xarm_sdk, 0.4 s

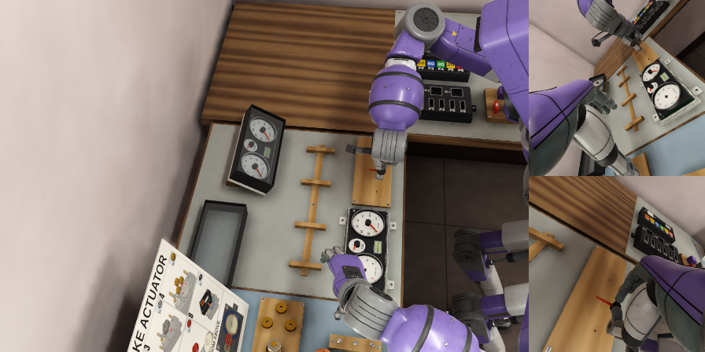R 430 -52 817, 1 10 -100, -12 -99 -10, 2, tips 17 34 106, 18 57 109, 6 45 63, -10 43 56. L 495 333 923, 30 -9 -95, -17 97 -14, 95, tips 15 8 124, 21 -102 126, 4 -102 125, -12 -103 122. Camera 472 863 1996, 17 -58 -80, -98 -20 -6
right.set_servo_cartesian([430.4, -52.0, 816.7, -174.3, 0.3, -7.0])
right.set_gripper_position(21)
right.move_thumb(17.2, 33.6, 106.4)
right.move_index(18.3, 57.3, 108.7)
right.move_middle(6.2, 44.8, 62.6)
right.move_ring(-10.2, 43.1, 55.7)
left.set_servo_cartesian([495.5, 332.6, 922.7, -171.4, 16.0, -167.7])
left.set_gripper_position(842)
left.move_thumb(15.1, 8.4, 124.0)
left.move_index(20.6, -101.6, 125.5)
left.move_middle(3.7, -101.7, 125.2)
left.move_ring(-12.2, -102.7, 121.8)

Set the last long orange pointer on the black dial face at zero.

right.set_servo_cartesian([434.3, 4.9, 816.4, -174.0, 0.3, 24.1])
right.set_gripper_position(4)
right.move_thumb(17.9, 39.4, 103.3)
right.move_index(19.7, 50.4, 105.1)
right.move_ring(-10.2, 43.1, 55.6)
left.set_servo_cartesian([495.4, 332.5, 922.4, -171.3, 15.9, -167.7])
left.set_gripper_position(843)
left.move_thumb(15.1, 8.3, 124.0)
left.move_index(21.0, -101.7, 125.4)
left.move_middle(3.6, -101.9, 125.2)
left.move_ring(-12.2, -103.0, 121.7)
